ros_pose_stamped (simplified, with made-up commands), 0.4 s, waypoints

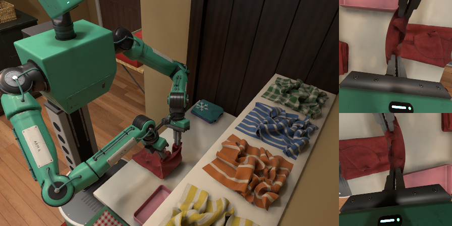R 498 67 936, 25 26 -93, 97 0 26, 3. L 500 176 933, 25 -25 -94, -97 0 -25, 3. Base. Camera 950 -490 1812, -45 60 -66, 78 62 3
right_pose: {position: {x: 0.4982, y: 0.0672, z: 0.9359}, orientation: {x: 0.682, y: 0.708, z: 0.182, w: 0.001}}
right_gripper: {position: 0.0034}
left_pose: {position: {x: 0.5001, y: 0.1762, z: 0.9332}, orientation: {x: -0.684, y: 0.707, z: -0.180, w: 0.000}}
left_gripper: {position: 0.0030}
base: {forward: 0.0000, left: 0.0000, turn_left: 0.000}

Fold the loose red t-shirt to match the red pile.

right_pose: {position: {x: 0.4917, y: 0.0676, z: 0.9373}, orientation: {x: 0.681, y: 0.708, z: 0.186, w: 0.004}}
right_gripper: {position: 0.0058}
left_pose: {position: {x: 0.4944, y: 0.1760, z: 0.9340}, orientation: {x: -0.681, y: 0.709, z: -0.183, w: 0.002}}
left_gripper: {position: 0.0051}
